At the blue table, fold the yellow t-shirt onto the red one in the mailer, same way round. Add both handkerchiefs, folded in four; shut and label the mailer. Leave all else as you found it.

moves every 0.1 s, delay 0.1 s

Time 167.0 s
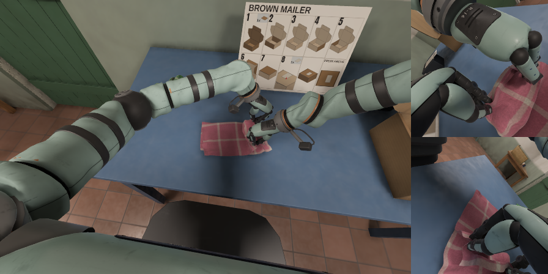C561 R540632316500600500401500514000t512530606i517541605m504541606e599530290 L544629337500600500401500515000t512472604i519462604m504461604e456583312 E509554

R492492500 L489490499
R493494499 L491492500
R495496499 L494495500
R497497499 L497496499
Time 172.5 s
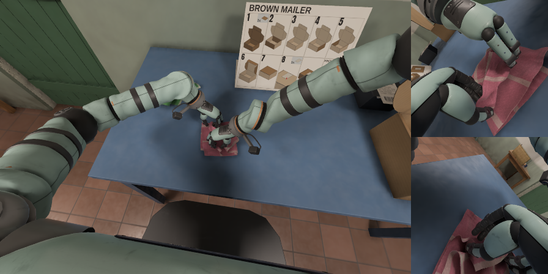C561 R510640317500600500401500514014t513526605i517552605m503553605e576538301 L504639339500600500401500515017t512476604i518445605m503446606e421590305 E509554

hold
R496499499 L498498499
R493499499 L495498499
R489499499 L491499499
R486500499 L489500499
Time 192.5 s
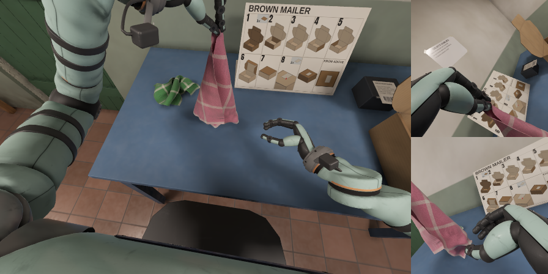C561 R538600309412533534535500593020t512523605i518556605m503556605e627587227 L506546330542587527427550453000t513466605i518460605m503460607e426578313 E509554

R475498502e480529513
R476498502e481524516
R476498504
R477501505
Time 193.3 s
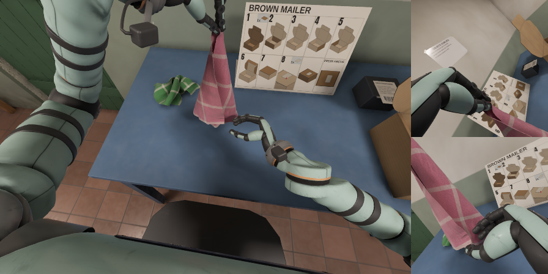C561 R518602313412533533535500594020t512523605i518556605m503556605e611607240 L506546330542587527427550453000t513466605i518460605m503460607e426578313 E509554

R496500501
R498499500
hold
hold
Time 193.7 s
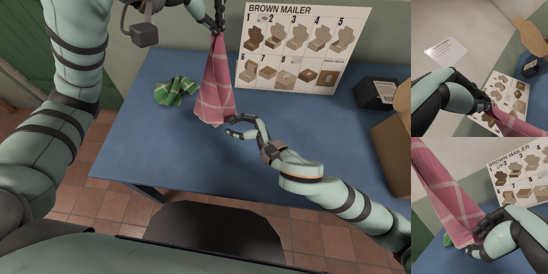C561 R517602314412533533535500594020t512523605i518556605m503556605e608609241 L506546330542587527427550453000t513466605i518460605m503460607e426578313 E509554

hold
hold
R501499499
hold
hold
R500498499
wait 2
R498500501
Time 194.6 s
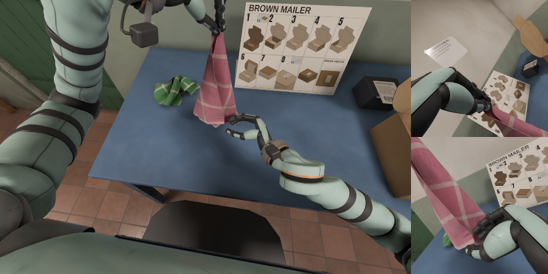C561 R517602314412533533535500594020t512523605i518556605m503556605e608608241 L506546330542587527427550453000t513466605i518460605m503460607e426578313 E509554

R496500503
R495501504
R494502505e496500509
R492501505e495500509
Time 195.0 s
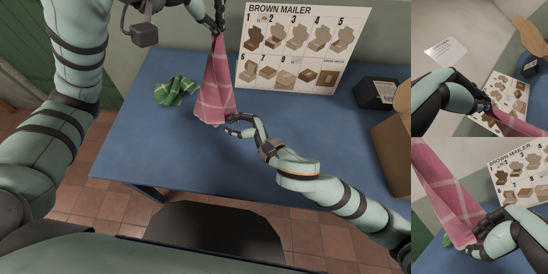C561 R515603316412533533535500594020t512523605i518556605m503556605e607609242 L506546330542587527427550453000t513466605i518460605m503460607e426578313 E509554

R491501505e493503507
R491502503e492504506
R491501502e492505505
R491501502
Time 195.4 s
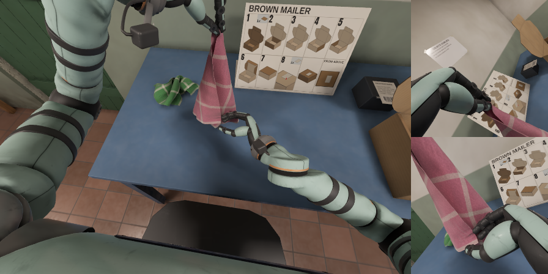C561 R512605318412533533535500594020t512523605i518556605m503556605e604610246 L506546330542587527427550453000t513466605i518460605m503460607e426578313 E509554

R491501501
R494500501
R496500500
hold
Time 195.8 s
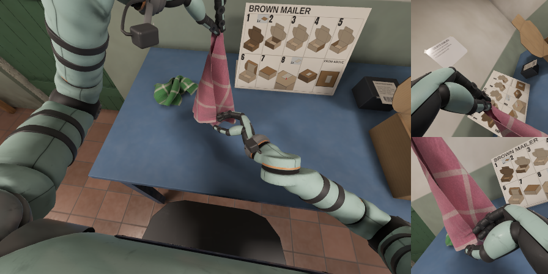C561 R508606319412533533535500594020t512523605i518556605m503556605e600612247 L506546330542587527427550453000t513466605i518460605m503460607e426578313 E509554

hold
hold
hold
hold
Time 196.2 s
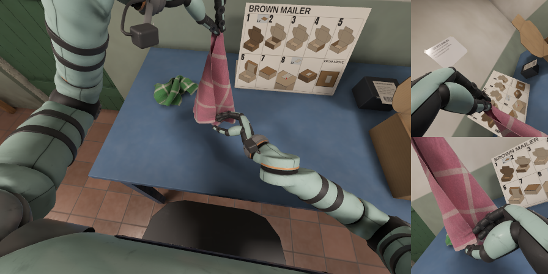C561 R508606319412533533535500594020t512523605i518556605m503556605e600613247 L506546330542587527427550453000t513466605i518460605m503460607e426578313 E509554

hold
hold
hold
hold
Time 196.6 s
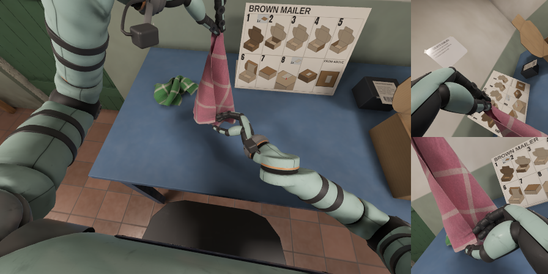C561 R508606319412533533535500594020t512523605i518556605m503556605e600613247 L506546330542587527427550453000t513466605i518460605m503460607e426578313 E509554

R496499500
R493500500
R493500500
R493500500
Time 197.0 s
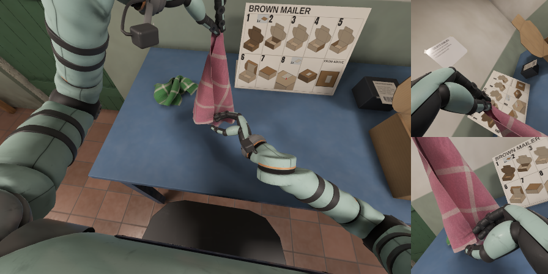C561 R506606319412533533535500594020t512523605i518556605m503556605e598614248 L506546330542587527427550453000t513466605i518460605m503460607e426578313 E509554

R493500500
R493500500
hold
R499499499
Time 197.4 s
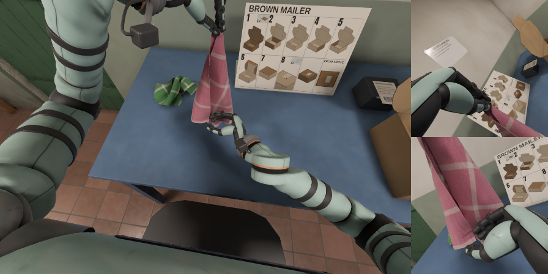C561 R503607320412533533535500593020t512523605i518556605m503556605e595615249 L506546330542587527427550453000t513466605i518460605m503460607e426578313 E509554

hold
hold
R501500500
R501502500
R502503500
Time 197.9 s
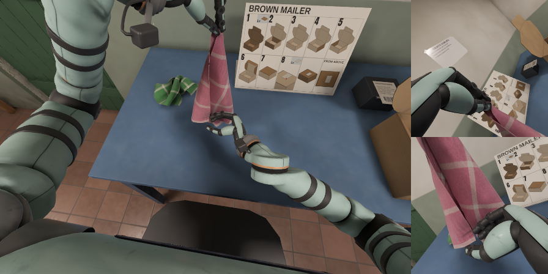C561 R504607320412533533535500594020t512523605i518556605m503556605e595615249 L506546330542587527427550453000t513466605i518460605m503460607e426578313 E509554

R502503500
R502503501
R501503501
hold
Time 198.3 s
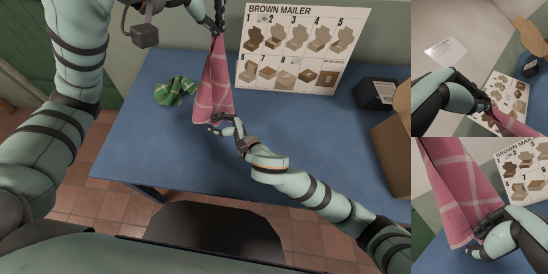C561 R504609321412533533535500594020t512523605i518556605m503556605e596615248 L506546330542587527427550453000t513466605i518460605m503460607e426578313 E509554

R500499499
hold
hold
hold
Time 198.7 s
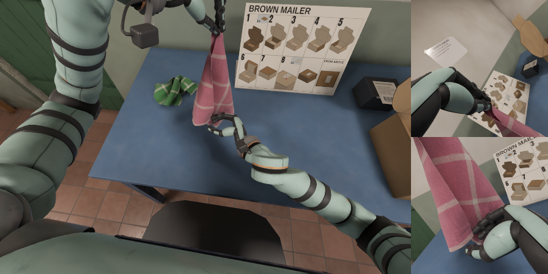C561 R504610321412533533535500594020t512523605i518556605m503556605e596615247 L506546330542587527427550453000t513466605i518460605m503460607e426578313 E509554

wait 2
R500501498
R500504498
R500505498e503499500
R500504498e503499501
R500502499e501500500
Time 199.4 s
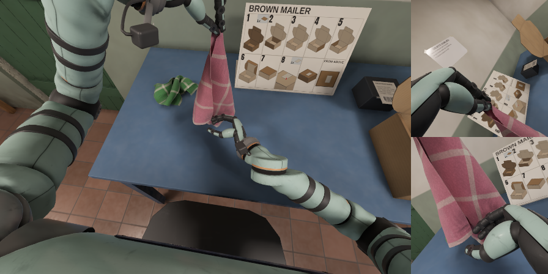C561 R504611320412533533535500594020t512523605i518556605m503556605e596615247 L506546330542587527427550453000t513466605i518460605m503460607e426578313 E509554

R500500499
hold
hold
hold
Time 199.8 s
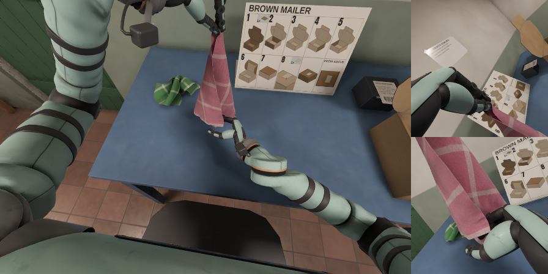C561 R505612320412533533535500594020t512523605i518556605m503556605e596615246 L506546330542587527427550453000t513466605i518460605m503460607e426578313 E509554

hold
hold
R502497499
R503495499
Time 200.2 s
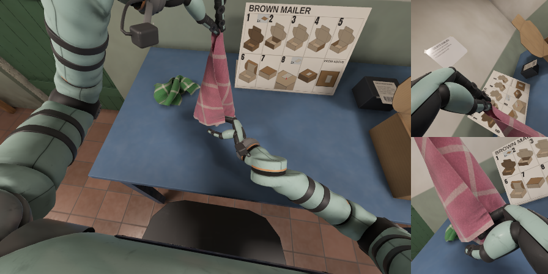C561 R505612320412533533535500594020t512523605i518556605m503556605e596615246 L506546330542587527427550453000t513466605i518460605m503460607e426578313 E509554

R505494499
R507493499
R507493498
R507493498
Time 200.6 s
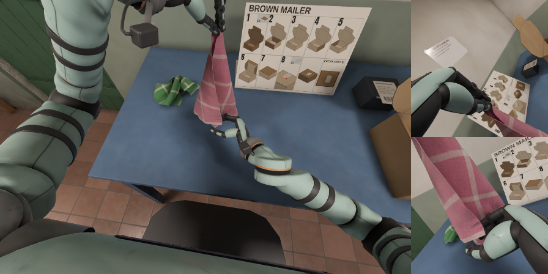C561 R507610320412533533535500594020t512523605i518556605m503556605e598614246 L506546330542587527427550453000t513466605i518460605m503460607e426578313 E509554

R507493499
R507492499
R507492499
R507493499
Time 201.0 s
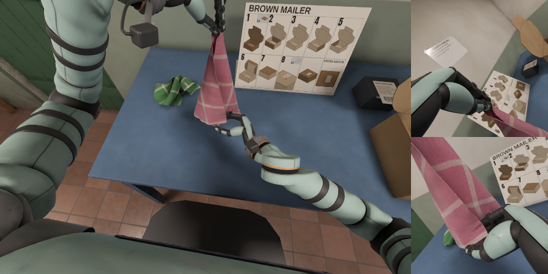C561 R510608320412533533535500594020t512523605i518556605m503556605e601612246 L506546330542587527427550453000t513466605i518460605m503460607e426578313 E509554

R506494498
R506494498
R505495499
R503497499
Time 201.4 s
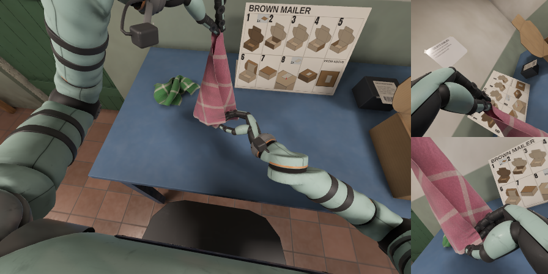C561 R513605320412533533535500594020t512523605i518556605m503556605e604610246 L506546330542587527427550453000t513466605i518460605m503460607e426578313 E509554

R501498498
hold
R500498499
hold
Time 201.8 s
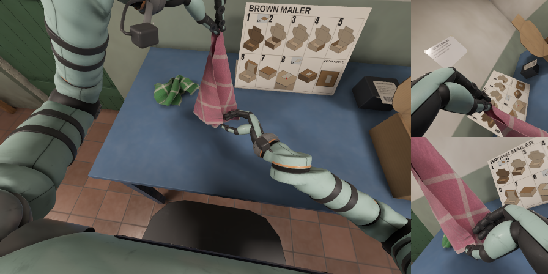C561 R514605319412533533535500594020t512523605i518556605m503556605e605610246 L506546330542587527427550453000t513466605i518460605m503460607e426578313 E509554

hold
hold
hold
hold
